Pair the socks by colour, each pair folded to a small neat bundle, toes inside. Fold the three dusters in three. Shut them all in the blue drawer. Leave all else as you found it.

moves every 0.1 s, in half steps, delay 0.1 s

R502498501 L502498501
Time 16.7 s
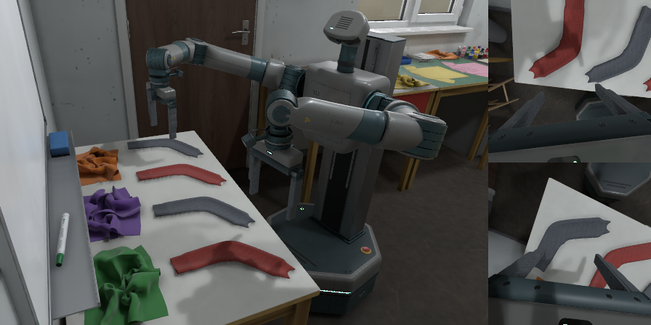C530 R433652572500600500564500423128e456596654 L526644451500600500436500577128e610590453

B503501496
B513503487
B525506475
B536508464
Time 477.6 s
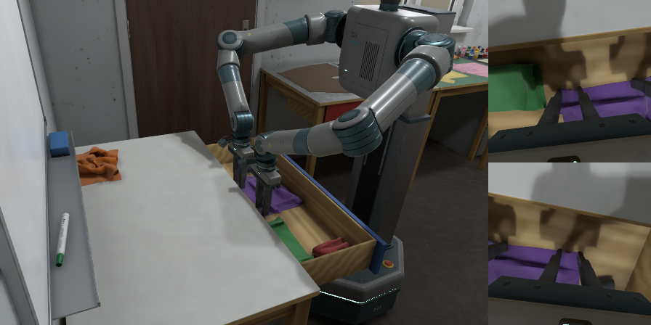C530 R507702563500600500455500589038e493583630 L527702522500600500456500590037e577596466

R502508501
L504506502
hold
R504508502500502500493 L504506502500500500493
L501506503
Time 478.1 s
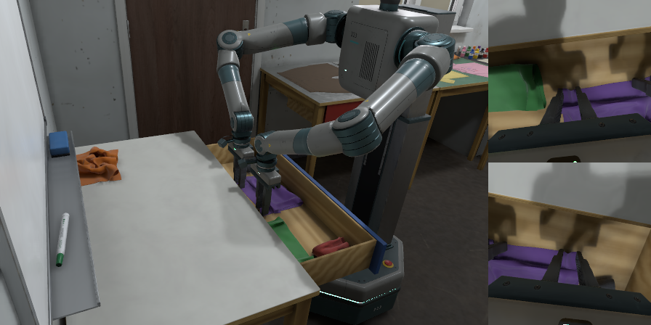C530 R507702563500600500455500589025e493583630 L527702523500600500456500590025e577596466

R504506502500500500493 L501506503500500500493
L501504503
R504506502500500500492 L504504502500500500493
R504504502 L503504503
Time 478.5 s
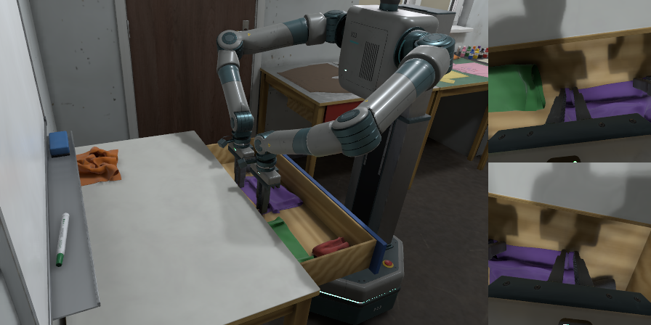C530 R507702563500600500455501589012e493584629 L527702523500600500456499590013e577596466

R503504503502500501496 L504504500498500499495
hold
R500504504502500501500 L503506497
hold
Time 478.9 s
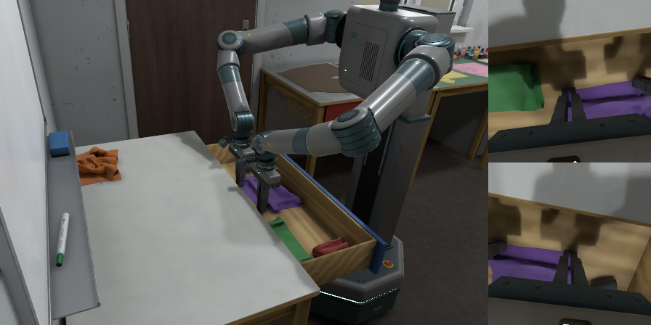C530 R507702562500600499455501590007e493584629 L526702524500600500456500590008e576596466

L504504500
hold
R502504505502500501495
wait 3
L504506495
hold
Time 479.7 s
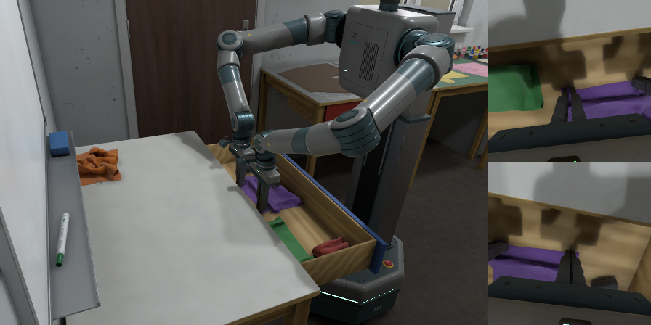C530 R507702562500600499455501589002e493584629 L526702524500600501456499590008e576596467

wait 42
R499500506500500500500 L503500497500500500500
R499494506 L503496497
R500488504498500499500 L503488497502500501500
R500480504498500499500 L503482499504500502500
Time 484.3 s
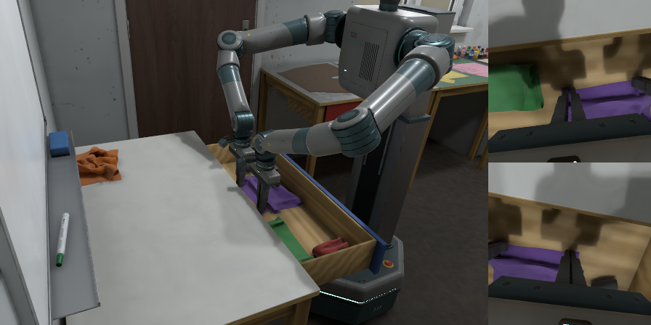C530 R507702562501600498455502589002e493583630 L526701524499600501456498590007e577596466

R501476503496500498500 L501476498
R502474501496500498500 L500474500504500502500
R500478500496500498500 L499478502504500502495
R500482500496502498500 L499482502
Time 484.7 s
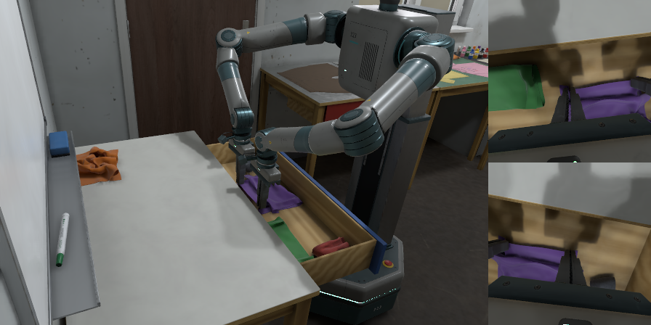C530 R507698562502600496455504589002e492581632 L526698524498600504456496590006e578594464

hold
hold
R502496501 L502496501
hold
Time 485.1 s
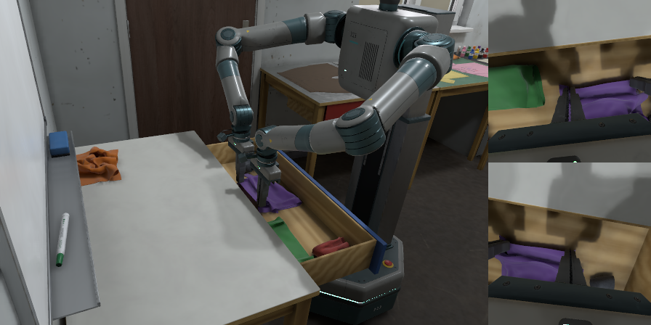C530 R507697561502600495456506590002e492581633 L526697525498600505456495590002e578594463

hold
hold
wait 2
R500480504500500500500 L503482497499500502500e500488496
R502460505 L503460499501500503500e500474489
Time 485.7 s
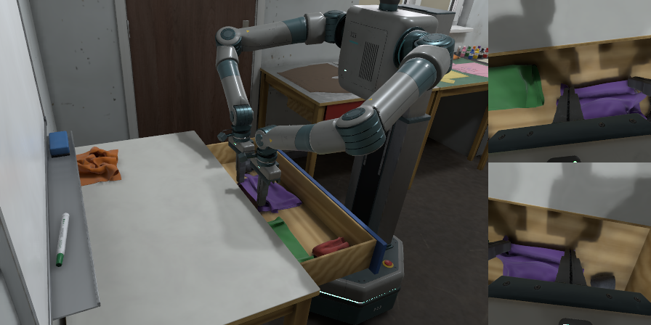C530 R508697561503600495456506590002e492580634 L526696525498600505456494589002e579593463

R505434504498502499500e493456516 L504436502504502502500e500460485
R506420505496502498500e491444520 L505418504
R506408505 L502408505504502502500
R508404506 L504404506502502501500
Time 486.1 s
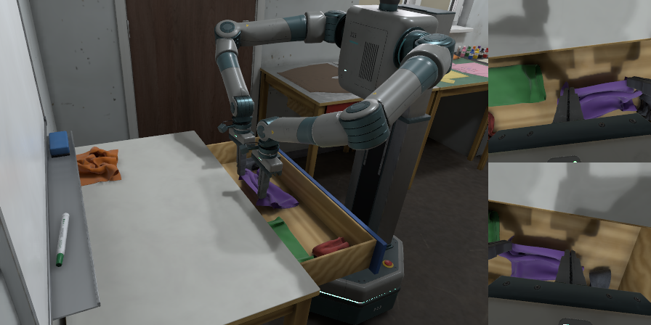C530 R508685562503600493457508590002e491572637 L526685525496600507457492590002e579586460

R510406507499502497500 L506406505
R511410505 L509410504
R515414506 L511412505
R516414507500500500500 L515414506e503448488
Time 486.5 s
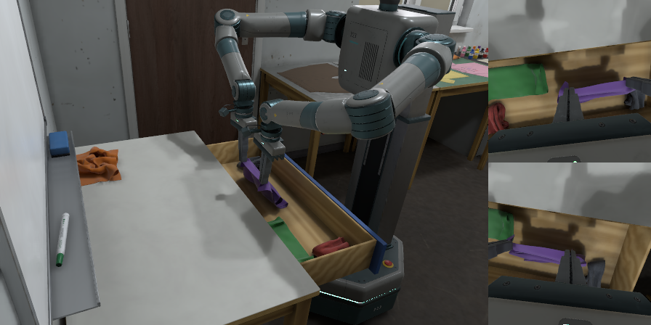C530 R510671562504600492458509590002e490563641 L527671526496600508457491590002e580578457

R517414510 L518414508e502446490
R519414511 L520416509e505448489
R521416512 L522416510e503450493
R522418510 L524418511e507450490
